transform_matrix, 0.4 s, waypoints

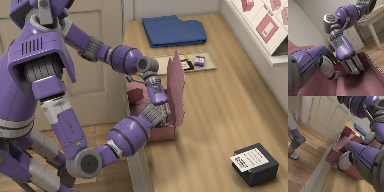R 390 -109 775, 0 0 -100, 5 100 0, 6, tips 15 41 124, 21 61 126, 4 61 123, -12 61 120. L 454 -84 834, 6 -37 -93, -13 92 -38, 27, tips 15 -26 124, 21 -69 125, 4 -67 126, -13 -68 121. Base. Camera 143 -1427 2023, 15 78 -61, 98 -18 0
right matrix: -0.999 0.046 0.002 0.390 0.046 0.999 -0.002 -0.109 -0.002 -0.002 -1.000 0.775; gripper: 0.006; thumb: 0.015 0.041 0.124; index: 0.021 0.061 0.126; middle: 0.004 0.061 0.123; ring: -0.012 0.061 0.120
left matrix: -0.990 -0.125 0.059 0.454 -0.138 0.918 -0.372 -0.084 -0.008 -0.376 -0.926 0.834; gripper: 0.027; thumb: 0.015 -0.026 0.124; index: 0.021 -0.069 0.125; middle: 0.004 -0.067 0.126; ring: -0.013 -0.068 0.121
base: 0.000 0.000 0.000

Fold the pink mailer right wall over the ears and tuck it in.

right matrix: -0.999 0.044 -0.001 0.390 0.044 0.999 -0.002 -0.109 0.001 -0.002 -1.000 0.773; gripper: 0.012; thumb: 0.015 0.038 0.124; index: 0.022 0.065 0.126; middle: 0.004 0.065 0.123; ring: -0.012 0.064 0.120
left matrix: -0.990 -0.128 0.053 0.454 -0.139 0.930 -0.340 -0.082 -0.006 -0.344 -0.939 0.819; gripper: 0.023; thumb: 0.015 -0.026 0.125; index: 0.021 -0.060 0.124; middle: 0.004 -0.068 0.126
